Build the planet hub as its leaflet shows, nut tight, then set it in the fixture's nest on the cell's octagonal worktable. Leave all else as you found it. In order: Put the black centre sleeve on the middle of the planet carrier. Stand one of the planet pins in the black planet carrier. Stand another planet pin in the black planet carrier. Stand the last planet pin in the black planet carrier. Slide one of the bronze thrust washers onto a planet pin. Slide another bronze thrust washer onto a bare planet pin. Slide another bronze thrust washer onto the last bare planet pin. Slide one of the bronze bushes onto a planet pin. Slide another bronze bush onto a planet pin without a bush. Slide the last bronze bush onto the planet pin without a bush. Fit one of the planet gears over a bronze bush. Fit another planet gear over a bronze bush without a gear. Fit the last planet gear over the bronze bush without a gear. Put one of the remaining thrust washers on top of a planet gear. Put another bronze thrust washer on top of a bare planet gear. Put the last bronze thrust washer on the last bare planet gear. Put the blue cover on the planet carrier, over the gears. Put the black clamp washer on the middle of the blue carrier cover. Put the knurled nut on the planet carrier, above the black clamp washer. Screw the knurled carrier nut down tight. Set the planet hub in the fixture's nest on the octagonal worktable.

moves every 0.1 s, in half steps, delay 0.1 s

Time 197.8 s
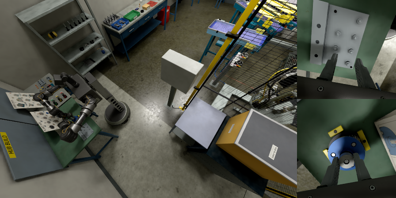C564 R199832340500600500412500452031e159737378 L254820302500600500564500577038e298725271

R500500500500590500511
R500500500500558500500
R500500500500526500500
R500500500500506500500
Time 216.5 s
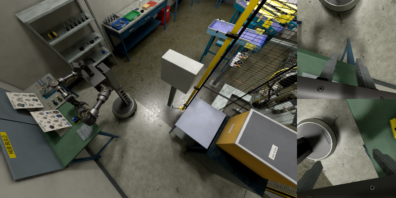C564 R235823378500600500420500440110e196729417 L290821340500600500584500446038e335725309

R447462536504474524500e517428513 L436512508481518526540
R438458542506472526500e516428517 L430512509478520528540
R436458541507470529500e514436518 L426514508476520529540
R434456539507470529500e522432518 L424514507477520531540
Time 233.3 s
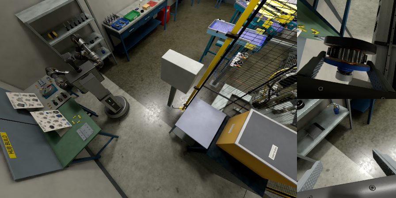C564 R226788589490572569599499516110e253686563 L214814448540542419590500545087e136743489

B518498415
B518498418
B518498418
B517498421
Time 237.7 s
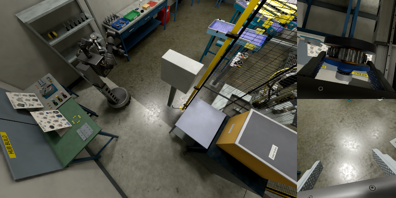C564 R378788603561571535551499414110e364686569 L243814562440542433575500433087e252743650

B549500478
B551500477
B553500474
R500500498 B556500472
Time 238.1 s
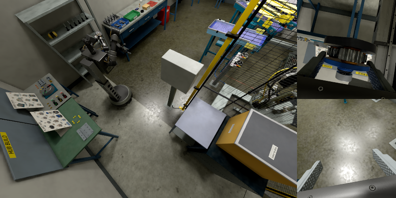C564 R393788613563571531545499411110e377686580 L256814582435542437570500428087e271743669

B559499469
B561499467
B563499467
B564499467
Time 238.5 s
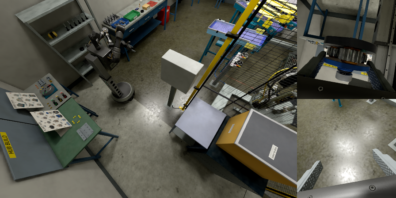C564 R413788624565571525537499407110e394686593 L273814605430542443563500423087e296743690

B567499465
B569498464
B570498463
B572498463
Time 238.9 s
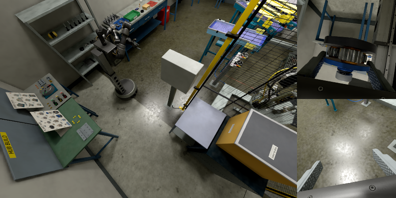C564 R436788635567571519528499404110e414686605 L295814629425542450555500417087e326743712

L504494499 B573498463
B573498462
B575498462
B576497461
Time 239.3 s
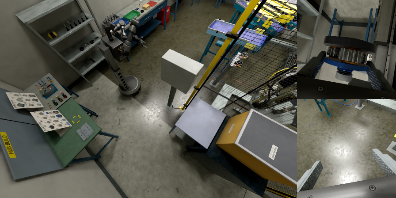C564 R463788644569571511517499401110e438686617 L322814654419542458546500411087e362743732

B577497460
B577497462
B579497461
R500500498 B578497461
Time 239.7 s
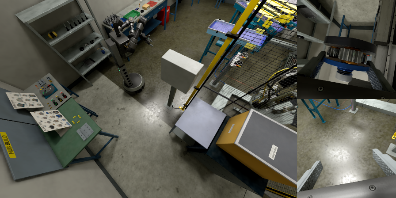C564 R492788649570571503505499400110e464686625 L354814675415542468535500406087e402743749

B578497461
B577497462
B579497461
B579497461
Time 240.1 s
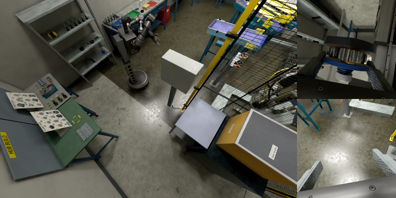C564 R522788651570571495493499400110e492686631 L388814694412542478524500403087e445743761

B577497462
B576497462
B576497462
B574497463
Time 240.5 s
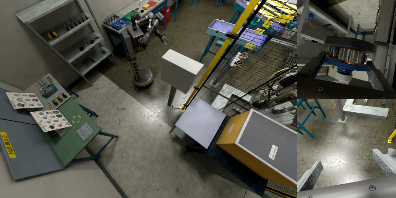C564 R553788650569571487482499402110e520686634 L424814708410542489512500401087e489743768

B573497464
B572497465
B571497466
B569498467
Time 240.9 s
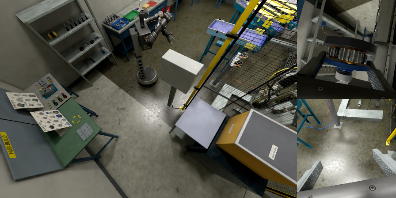C564 R581788645567571479471499404110e546686633 L460814718409542499501500400087e531743770

B569498467
B566498467
B563498467
B562498469
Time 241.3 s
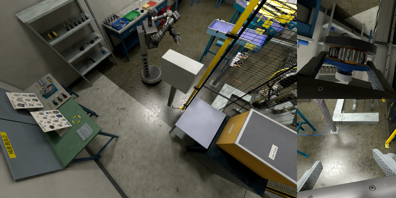C564 R607788639564572472461499408110e571686630 L493814723410542508491500400087e569743768

B560498470
B557498472
B554498474
B552498475
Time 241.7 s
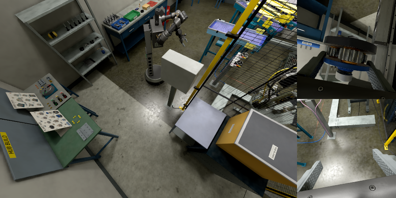C564 R628788631561572467453499412110e592686625 L523814725411542516482500402087e602743763

B549498477
B547499478
B544499480
B541499480
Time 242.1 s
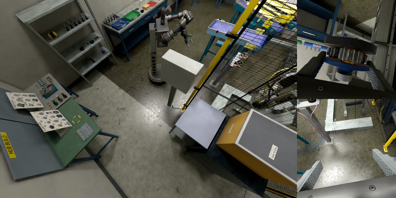C564 R646788622559572462447499415110e609686619 L548814724412542523475500403087e630743756

R498498500 B538499482
R498498500 B535499484
B531499486
B528499488
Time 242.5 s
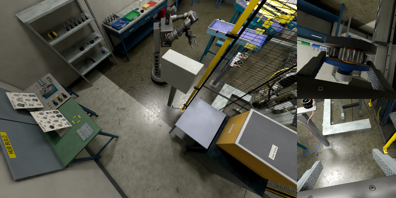C564 R659788615556572459442499419110e622686614 L567814722414542528469500405087e651743749

B525500490
B521500492
B518500492
B515500492
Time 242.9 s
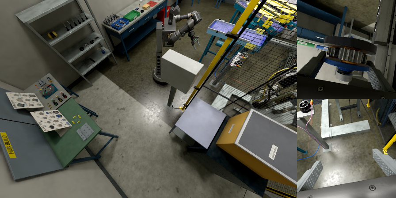C564 R668788610555572457439499421110e631686610 L580814720415542531466500406087e664743745

B511500494
B508500495
hold
hold
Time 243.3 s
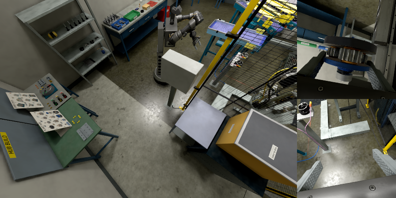C564 R672788608554572456438499422110e635686609 L586814719415542533464500407087e671743742

hold
hold
hold
hold
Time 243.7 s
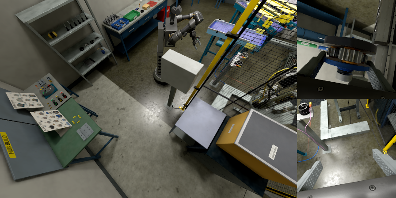C564 R672788608554571456438499422110e635686609 L586814720415542533464500407087e671743742

hold
hold
hold
B501500500
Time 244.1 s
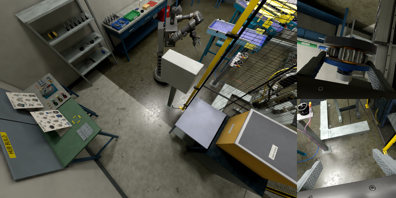C564 R672788607554571456437499422110e635686608 L586814719415542533464500407087e671743742

B504500498
B509500496
B514500494
B519500492
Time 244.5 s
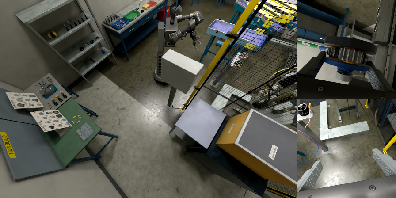C564 R672788606554571455437499423110e636686608 L587814719416542534463500407087e673743741

B524500489
B529500487
B533500485
B538500483
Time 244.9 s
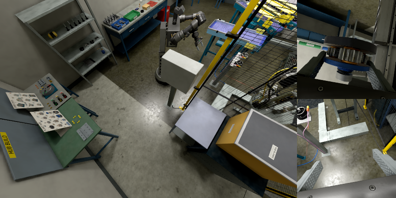C564 R680788601552571453434499425110e643686604 L599814717417542536460500408087e685743736

B542499480
B547499477
R501502496 B550499476
B554499474
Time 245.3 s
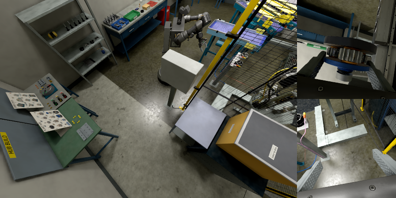C564 R693788592549571450430499429110e656686596 L619814712419542541455500411087e706743726

B557499471
B561498470
B564498468
B567498467
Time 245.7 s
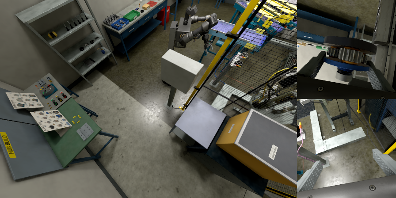C564 R709788577545571446424499435110e673686585 L645814703423542548447500415087e733743710

B569498467
B571498465
B573498464
B573497464
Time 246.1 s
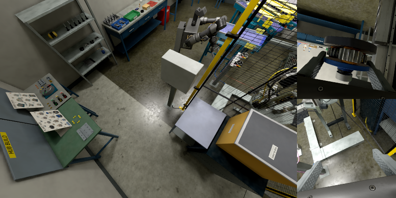C564 R728788558540571442418499443110e693686569 L677814690428542555439500421087e765743687

R499500498 B575497463
B577497464
B576498465
B576497463
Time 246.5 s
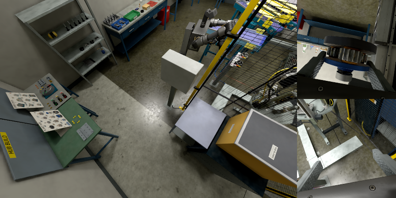C564 R745788535533571438412499452110e712686550 L709814671435542563431500428087e797743659

B577497462
B575497463
L499494496 B574497465
B574497464
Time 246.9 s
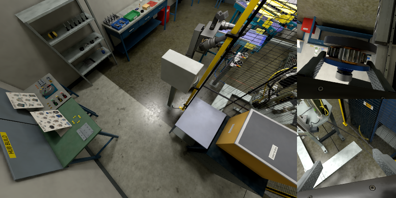C564 R760788509526572435407499462110e729686528 L740814649442542570423500436087e825743627

B572498466
B569498467
B567498467
B565498468
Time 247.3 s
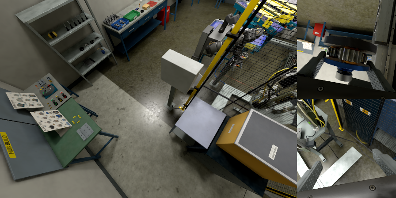C564 R772788484519572433404499472110e743686506 L767814625450542575417500444087e849743595

B563498469
B560498471
B557498473
B552498476
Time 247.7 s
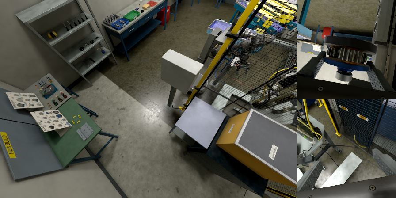C564 R780788461512571431402499481110e753686485 L788814601457542580412500453087e867743563

B549499477
B545499479
B541499480
B536499482
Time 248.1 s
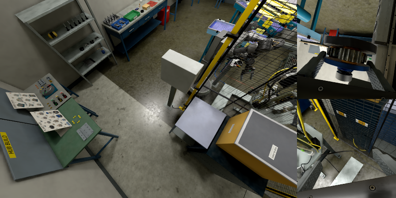C564 R785788442507572430401499488110e760686469 L803814582463542583409500459087e879743538

B531499486
B527499488
R499498504 B522499491
R499498504 B517499494
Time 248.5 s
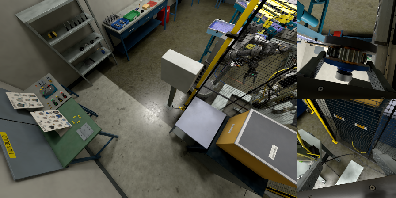C564 R787788429504572430400499494110e763686457 L812814568467542585407500464087e886743521

B512500495
B507500496
hold
hold
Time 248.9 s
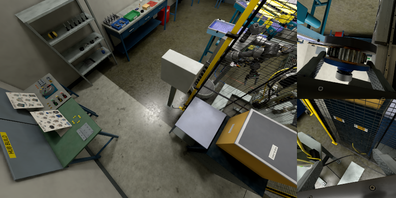C564 R789788424503572430400499495110e765686453 L815814563468542585406500465087e889743515

B500500500
hold
L501496494502498500500
L503496480502488500500
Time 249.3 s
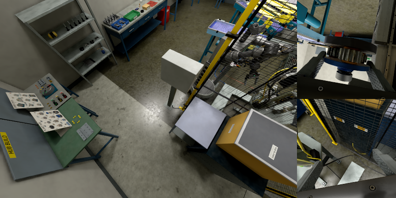C564 R789788425503571430400499495110e765686453 L815814563468542585406500465087e889743515

L503494466502476500500
L502494451500466500500
L504494443500460500500
L506496437500458500500
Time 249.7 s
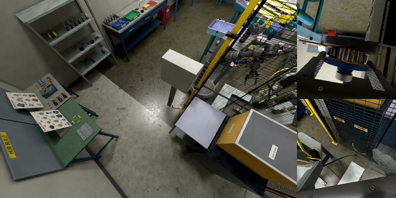C564 R789788425503571430400499495110e765686453 L816814558457542580412500453087e895742521

L506496437502456500500
L506496437502458500500
L506494437502456500500e541502564
L508494438500458500500
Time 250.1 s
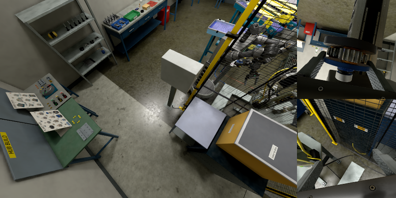C564 R789788425503572430400499495110e765686453 L817814545436542564429501429087e905743534

L510496437500458500500
L512496439500458500500
L513496439500456502500
L515496442500456502500
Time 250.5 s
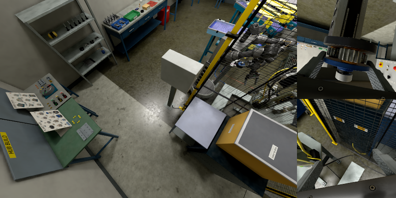C564 R789788425503571430400499495110e765686453 L819814533421543544452501412087e911745545

L518496445501456502500
L520496447500458500500
L523498450500458500500
L526498453500458500500
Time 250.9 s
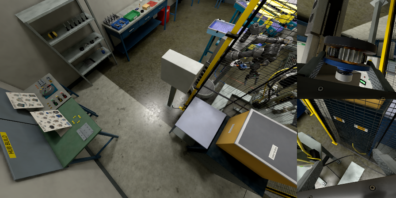C564 R789788425503572430400499495110e765686453 L822815522411542519480501402087e915750558

L530500454500456502500
L534500457500458502500e509510560
L538502458500458502500
L543502460500458500500
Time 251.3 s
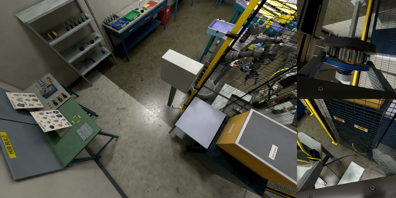C564 R789788425503572430400499495110e765686453 L828816513410542493509501400087e918753570

L549504463500458500500
L554504466498458500500
L557506471500456502500
L560506476500456502500
